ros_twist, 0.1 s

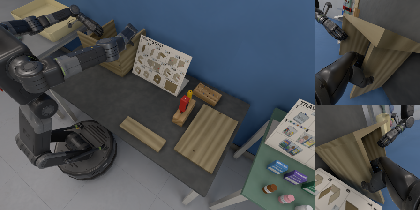R 666 -35 221, 52 4 -86, -22 97 -9, 34, tips 15 22 124, 21 71 126, 4 71 126, -13 72 121, -28 74 109. L 639 296 180, 51 3 -86, 6 100 7, 34, tips 14 -22 124, 22 -71 126, 4 -71 125, -13 -71 122, -27 -74 109. Base. Camera -59 -890 1050, 44 36 -83, 63 -77 0

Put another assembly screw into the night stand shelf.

right_twist: {linear: {x: 0.000, y: 0.000, z: 0.000}, angular: {x: 0.00, y: 0.00, z: 0.00}}
right_gripper: {position: 0.035}
right_thumb: {thumb_x: 0.000, thumb_y: 0.000, thumb_z: 0.000}
right_index: {index_x: 0.000, index_y: 0.000, index_z: 0.000}
right_middle: {middle_x: 0.000, middle_y: 0.000, middle_z: 0.000}
right_ring: {ring_x: 0.000, ring_y: 0.000, ring_z: 0.000}
right_little: {little_x: 0.000, little_y: 0.000, little_z: 0.000}
left_twist: {linear: {x: -0.001, y: -0.007, z: 0.000}, angular: {x: 0.00, y: 0.00, z: 0.00}}
left_gripper: {position: 0.035}
left_thumb: {thumb_x: 0.000, thumb_y: 0.000, thumb_z: 0.000}
left_index: {index_x: 0.000, index_y: 0.000, index_z: 0.000}
left_middle: {middle_x: 0.000, middle_y: 0.000, middle_z: 0.000}
left_ring: {ring_x: 0.000, ring_y: 0.000, ring_z: 0.000}
left_little: {little_x: 0.000, little_y: 0.000, little_z: 0.000}
cmd_vel: {linear: {x: 0.000, y: 0.000}, angular: {z: 0.00}}
